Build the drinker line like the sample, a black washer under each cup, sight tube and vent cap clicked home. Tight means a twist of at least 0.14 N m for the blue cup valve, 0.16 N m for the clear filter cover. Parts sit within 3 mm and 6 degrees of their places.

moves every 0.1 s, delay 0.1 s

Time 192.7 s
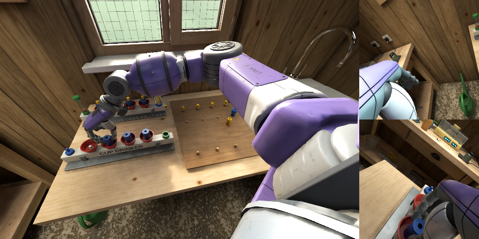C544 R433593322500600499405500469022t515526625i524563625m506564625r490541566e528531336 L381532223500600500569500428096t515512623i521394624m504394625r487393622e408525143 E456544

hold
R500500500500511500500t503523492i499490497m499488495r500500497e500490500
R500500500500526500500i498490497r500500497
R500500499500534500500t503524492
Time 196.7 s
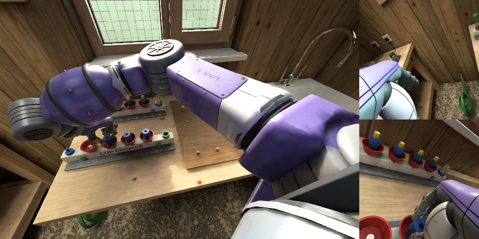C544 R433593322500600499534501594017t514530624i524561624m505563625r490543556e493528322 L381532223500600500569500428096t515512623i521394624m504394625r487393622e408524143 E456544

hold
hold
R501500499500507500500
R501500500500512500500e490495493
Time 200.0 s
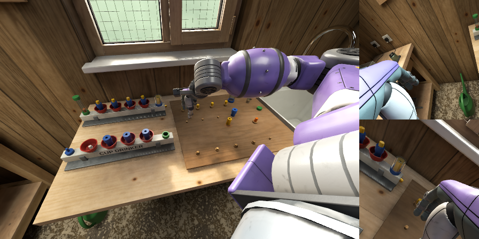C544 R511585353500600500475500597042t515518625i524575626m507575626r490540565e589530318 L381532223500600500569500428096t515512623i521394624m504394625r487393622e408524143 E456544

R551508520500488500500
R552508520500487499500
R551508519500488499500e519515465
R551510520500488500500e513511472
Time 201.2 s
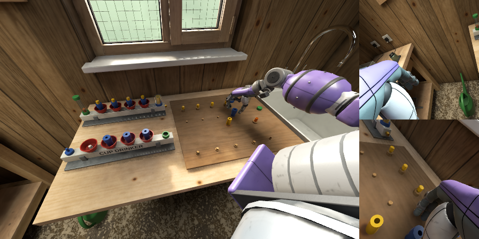C544 R571602376500600500432500574042t515518625i524575626m507575626r490540565e609546289 L381532223500600500569500428096t515512623i521394624m504394625r487393622e408524143 E456544

R502510501
hold
hold
hold
R499500502500499500500
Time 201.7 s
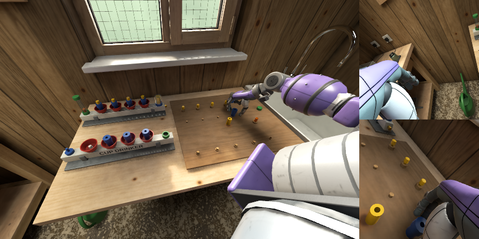C544 R572606377500600500432500573042t515518625i524575626m507575626r490540565e608546291 L381532223500600500569500428096t515512623i521394624m504394625r487393622e408524143 E456544

R498500504
R498500504500499500500
hold
hold
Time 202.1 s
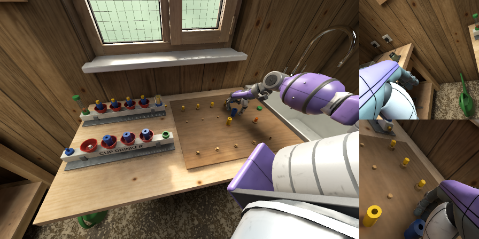C544 R571606378500600500431500572042t515518625i524575626m507575626r490540565e607546292 L381532223500600500569500428096t515512623i521394624m504394625r487393622e408524143 E456544

hold
Rt500506500i500494500m500494500
hold
Rt500506500i500493500m500494500
Rt500505500i500493500m500494500
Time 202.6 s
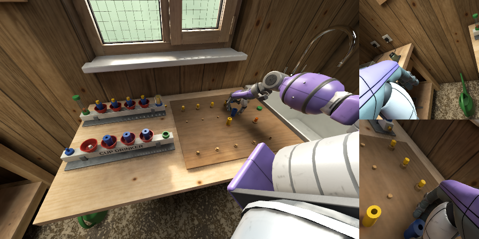C544 R571606378500600500431500572033t515523625i524570626m507570626r490540565e607546292 L381532223500600500569500428096t515512623i521394624m504394625r487393622e408524143 E456544

Rt500505500i500493500m500494500
Rt500505500i500493500m500494500
Rt500505500i500493500m500494500
Rt500501500i500493500m500499500
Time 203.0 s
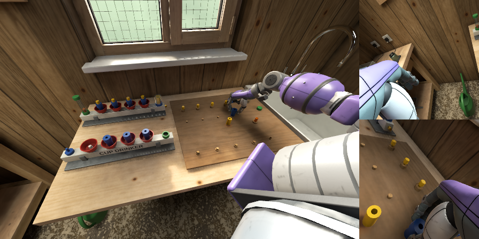C544 R571606378500600500431500572021t515527625i524562626m507564626r490540565e607546292 L381532223500600500569500428096t515512623i521394624m504394625r487393622e408524143 E456544

Rt500504499i499497499m500498499
Rt501512497i499496498m499495498r500500499
Rt502519495i498494497m499492497r500500497
Rt502514496i499494498m499494498
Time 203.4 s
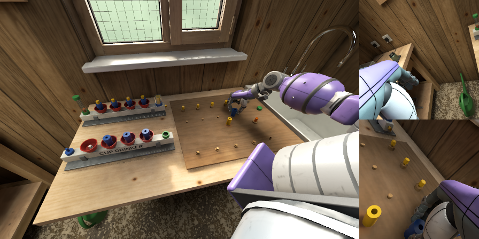C544 R571606378500600500431500572019t515528625i524560626m506563626r490540565e607546292 L381532223500600500569500428096t515512623i521394624m504394625r487393622e408524143 E456544

R500495500t501514496i499493498m500493497r500500497
R500487500i499492498r500500497
R495480498500499500500t501514496m500492497
R485476494500497500500r500500497
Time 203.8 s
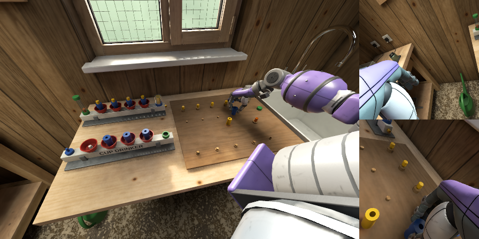C544 R571602378500600500430500572018t515529624i524560626m506563626r490541561e608545292 L381532223500600500569500428096t515512623i521394624m504394625r487393622e408524143 E456544

R474476490500494500500t501515496r500501497e501497499
R462477485500491500500e499498503
R454481483500490500500t501516496i498492497r500501498e498498505
R450485481500490500500t501517495i498491497m500492497r500501498
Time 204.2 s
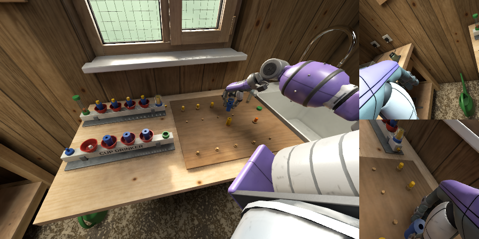C544 R558592373500600500423500564018t515529625i524560626m506563626r490541558e608544292 L381532223500600500569500428096t515512623i521394624m504394625r487393622e408524143 E456544

R449487481500489500500t501519494m500491496
R450488481500489501500r500501499
R448489480499488501500e491493518
R449490480499489500500e488491522
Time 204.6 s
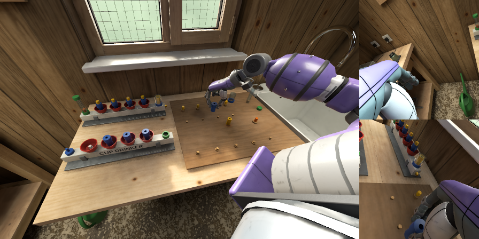C544 R536587364500600501414500551017t515529624i524560626m507563626r490543556e606541297 L381532223500600500569500428096t515512623i521394624m504394625r487393622e408524143 E456544

R448489480500489500500e485490524
R448491480500488501500
R448490481500488501500
R449493480499489500500
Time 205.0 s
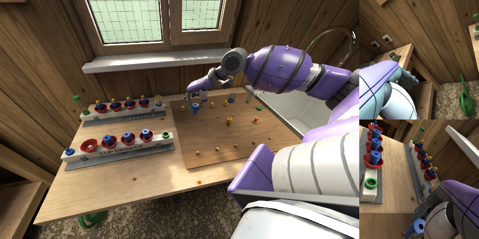C544 R514583356500600500407500536017t515529624i524560626m507563626r490543556e600537307 L381532223500600500569500428096t515512623i521394624m504394625r487393622e408524143 E456544

R447491479500489500500
R448492479500489501500
R449492481500489501500
R448492481500488501500
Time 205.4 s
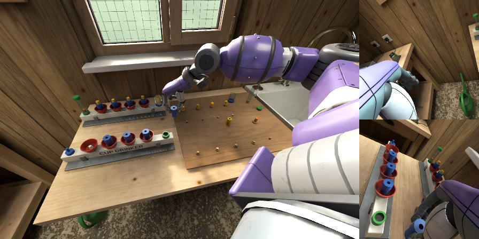C544 R491579347500600500402500520017t515529624i524560626m507563626r490543556e588528320 L381532223500600500569500428096t515512623i521394624m504394625r487393622e408524143 E456544

R448493480500488500500e456481523
R449495480500489500500e452481521
R448495481500489501500e452482517
R447495480500489501500
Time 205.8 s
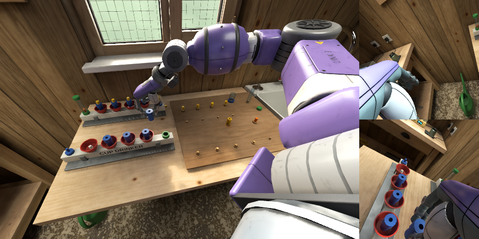C544 R469576338501600500400501502017t515529624i524560626m507563626r490543556e569520330 L381532223500600500569500428096t515512623i521394624m504394625r487393622e408524143 E456544

R448497480500489500500
R447498479500488500500
R448500479500488501500e446497504
R449502480500489501500e447498499
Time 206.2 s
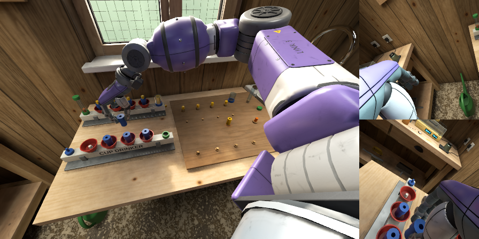C544 R446575329501600500401501485017t515529624i524560626m507563626r490543556e545515335 L381532223500600500569500428096t515512623i521394624m504394625r487393622e408524143 E456544

R449506481500489501500
R450511481500489501500
R456516483500491501500
R465523486501492500500
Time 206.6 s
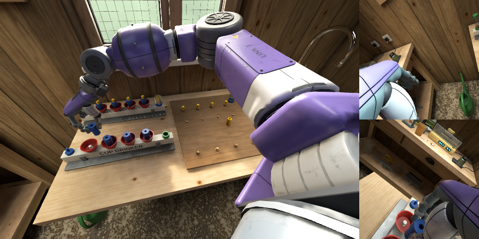C544 R424579321500600499405500469017t515529624i524560626m507563626r490543556e522518334 L381532223500600500569500428096t515512623i521394624m504394625r487393622e408524143 E456544

R477524492501495500500
R489521497500498501500e487511496
R497514500
R500507500
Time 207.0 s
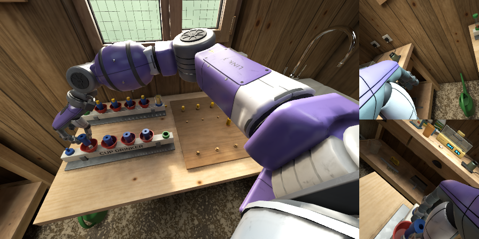C544 R416588318501600500407500463017t515529624i524560626m507563626r490543556e509525331 L381532223500600500569500428096t515512623i521394624m504394625r487393622e408525143 E456544

hold
Rt503518494
hold
hold
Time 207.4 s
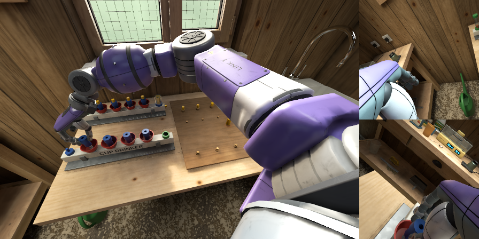C544 R415589317500600500407500463017t515529624i524560626m507563625r490543556e509525331 L381532223500600500569500428096t515512623i521394624m504394625r487393622e408525143 E456544

R501502500
R502503500
R501504500
R500504500
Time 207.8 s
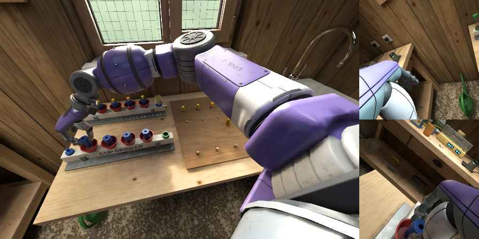C544 R416590317500600500407500463017t516529624i524560626m507563625r490543556e510526331 L381532223500600500569500428096t515512623i521394624m504394625r487393622e408524143 E456544

R500505500
R500505500
R500504500
R500503500
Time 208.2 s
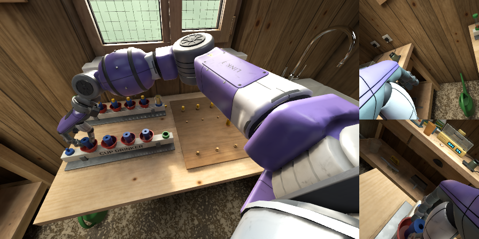C544 R416592317500600500407500463017t516529624i524560626m507563625r490543556e509527331 L381532223500600500569500428096t515512623i521394624m504394625r487393622e408524143 E456544

Rt501518495
R500501500
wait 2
Rt500510498i499495499m499496499
Rt501500500i500499500m500499500
Rt500499500i500501500m500501500
Rt500499500i500502500m501502500
Rt500498500i500503500m500502500
Rt500498500i500503500m500503500
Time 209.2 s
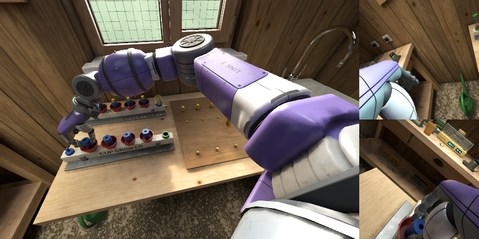C544 R416592317500600500407500463022t516526625i524562626m507564626r490543556e509527331 L381532223500600500569500428096t515512623i521394624m504394625r487393622e408524143 E456544

Rt500492499i500511499m500508499r500499504
Ri500512499m500509499r500498506
Rt499495500i500509499m500507500r500497507
Rr500499505
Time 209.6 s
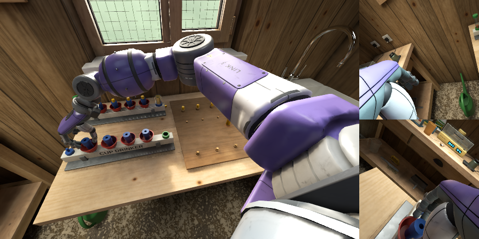C544 R416593317500600500407500463038t516520624i524573625m507572625r490541560e509527331 L381532223500600500569500428096t515512623i521394624m504394625r487393622e408524143 E456544

Rr500500504
hold
R498498499m499500500r500500502
R494495498
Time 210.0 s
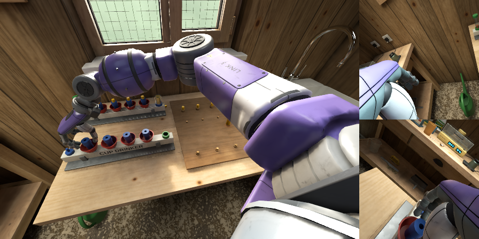C544 R416593317500600500407500463040t515519625i524574625m507574625r490541565e509527331 L381532223500600500569500428096t515512623i521394624m504394625r487393622e408524143 E456544

R492495492
R492497483
R487499481
R477500487t501505499e477499489
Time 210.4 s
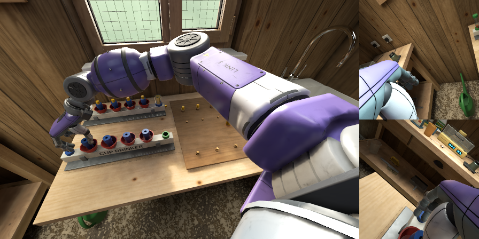C544 R413591313500600500407500463045t514514625i524574625m506574625r490540566e507526330 L381532223500600500569500428096t515512623i521394624m504394625r487393622e408524143 E456544

R474500500
R480500515t498508499
R495500524
R512501522t498501500
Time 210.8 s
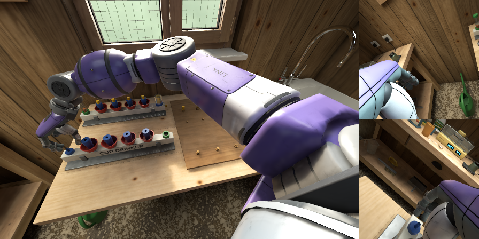C544 R404590314500600500407500463038t516521624i524574625m506574625r490540566e499527326 L381532223500600500569500428096t515512623i521394624m504394625r487393622e408524143 E456544

R522501513
R526501499t500494501
R519501485t502492501e515489507
R507501475t505493501
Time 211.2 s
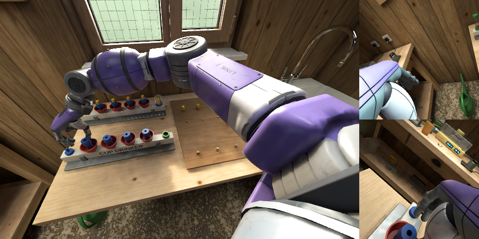C544 R412591318500600500407500463038t509522624i524574625m506574625r490540566e505528329 L381532223500600500569500428096t515512623i521394624m504394625r487393622e408524143 E456544

R491501476t508498501
R477501483t507503500
R474500499t505507500
R480500514t500509500
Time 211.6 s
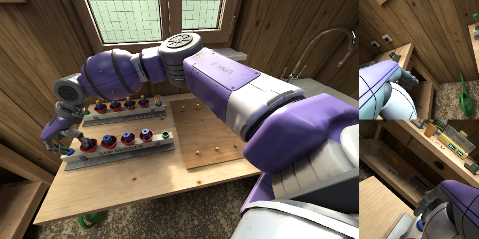C544 R407591311500600500407500463046t519513625i524574625m506574625r490540566e502526328 L381532223500600500569500428096t515512623i521394624m504394625r487393622e408524143 E456544

R495500523t497506500
R512501523t495503500
R523502515t494499500e521497512
R527502500t495492501
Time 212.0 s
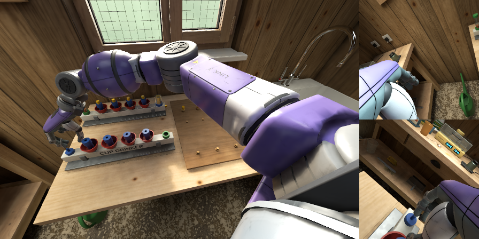C544 R407591319500600500407500463030t516529623i524574625m506574625r490540566e500529327 L381532223500600500569500428096t515512623i521394624m504394625r487393622e408524143 E456544

R520502485t500489501
R507501474t505489501
R492501475t508495501
R477500483t508501500
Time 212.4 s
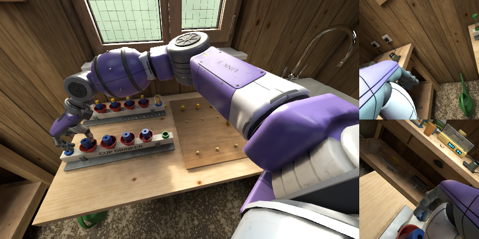C544 R413591313500600500407500463047t511513624i524574625m506574625r490540566e506526330 L381532223500600500569500428096t515512623i521394624m504394625r487393622e408524143 E456544

R474500499500500500500t505506500
R479500514t500510500
R494501523t496509500e495505497
R512501524t493504500
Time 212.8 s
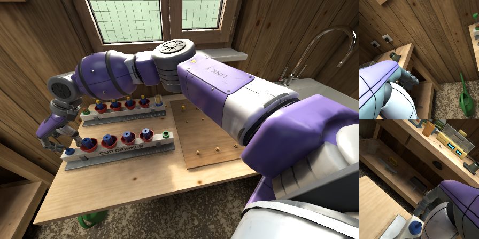C544 R404591314500600500407500463040t522520624i524574625m506574625r490540566e499529326 L381532223500600500569500428096t515512623i521394624m504394625r487393622e408524143 E456544

R523501515t493500500
R527502500t495493500
R524504492t499490501
R518505493t504491501
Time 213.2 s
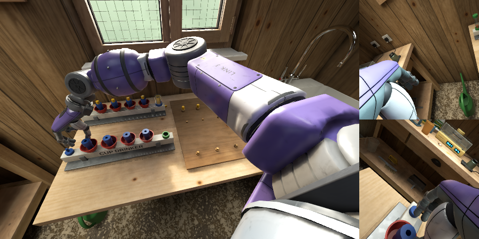C544 R412592318500600500407500463036t509524623i524574625m506574625r490540566e505528329 L381532223500600500569500428096t515512623i521394624m504394625r487393622e408524143 E456544

R510505498t505495501
R504503501t503499500
Rt501501500
hold
